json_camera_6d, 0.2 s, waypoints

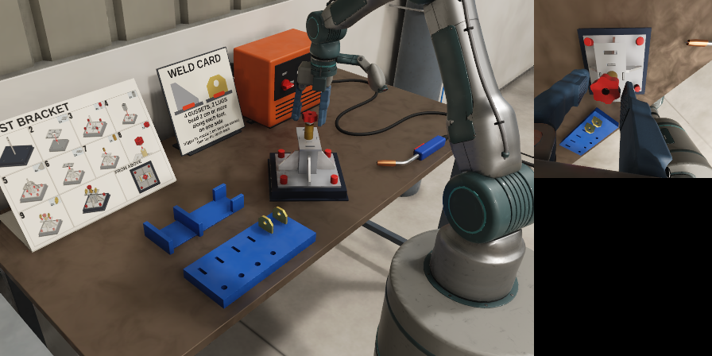R 136 -153 1369, -2 83 56, 96 17 -22, 52. Base. Camera 1640, 1 -83 -55
{"arm": {"position": [0.136, -0.153, 1.369], "rotation": [0.272, -0.534, 0.801, 0.962, 0.166, -0.217], "gripper": 0.052}, "base": [0.000, 0.000, 0.000]}

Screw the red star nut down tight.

{"arm": {"position": [0.137, -0.158, 1.377], "rotation": [-0.062, -0.557, 0.828, 0.998, -0.022, 0.060], "gripper": 0.052}, "base": [0.001, -0.001, 0.000]}
